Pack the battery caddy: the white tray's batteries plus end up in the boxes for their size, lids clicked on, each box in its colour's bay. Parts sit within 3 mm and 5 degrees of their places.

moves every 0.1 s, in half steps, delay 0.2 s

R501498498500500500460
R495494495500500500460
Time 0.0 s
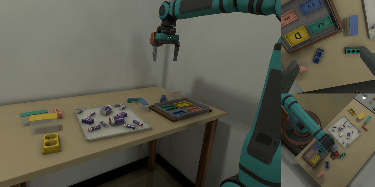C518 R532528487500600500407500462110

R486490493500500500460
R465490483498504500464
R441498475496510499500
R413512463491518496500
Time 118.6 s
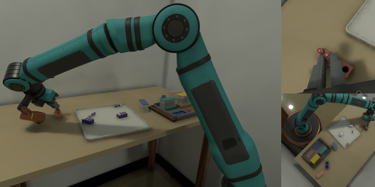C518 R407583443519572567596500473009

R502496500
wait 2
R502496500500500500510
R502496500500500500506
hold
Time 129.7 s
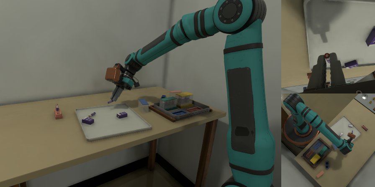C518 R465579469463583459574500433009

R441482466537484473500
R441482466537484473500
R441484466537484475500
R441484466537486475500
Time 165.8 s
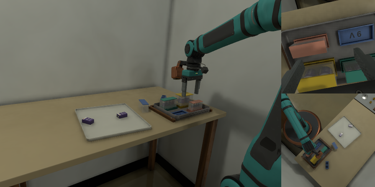C518 R562569474504600496421501438082

R368498444485478487470
R368502444485478487500
R370502446485478487500
R370504446485478487500
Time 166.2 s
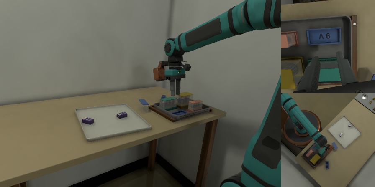C518 R544568467511599490428501430030

R370504446485478487500
R370506446487478487500
R370508446487478487500
R370510446488478484500
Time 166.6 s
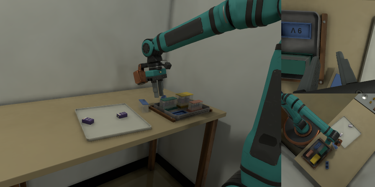C518 R523569458521596484438501422030

R370510446488478484500
R370512446488478484500
R372514445488478484500
R372514445490478484500
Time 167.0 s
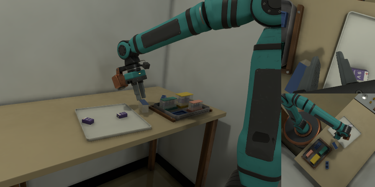C518 R501570450532593482449501414030

R373516447491482486500
R373518447493486489500
R373520447
R373524447497496497500
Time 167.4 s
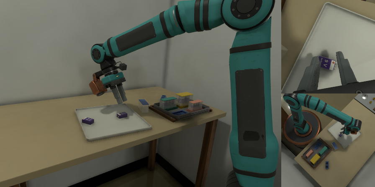C518 R478573440543588482460501408030

R375528447
R384532451
R400534458
R425534468
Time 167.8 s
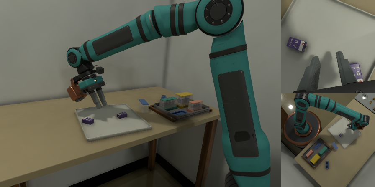C518 R460576433545587482462501408030

R450532479
R473526488
hold
hold
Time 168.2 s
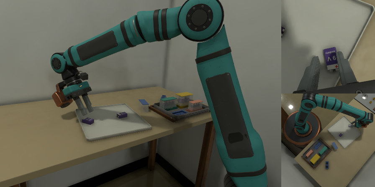C518 R447583427545587481462500408030

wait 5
R504496499
hold
hold
R504504499
R504512499
